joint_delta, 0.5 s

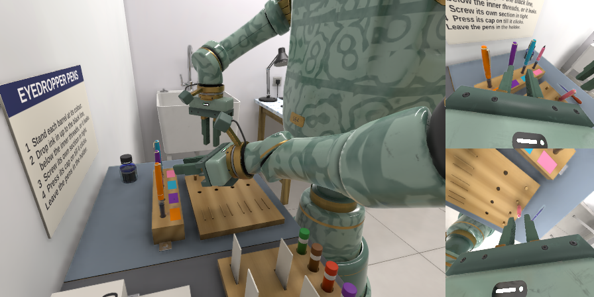R joints 55 36 -78 122 97 -118 72, 326 -125 123, 1 0 -100, 74 -67 1, 20. L joints 57 38 -110 113 -28 -55 -61, 415 22 129, 72 -62 -30, -65 -76 1, 26. Torso joints 449. Base. Camera 451 496 367, -23 -89 -39, -97 25 0

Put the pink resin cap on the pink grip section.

R471502492485452528692500 L500500500500501500500500
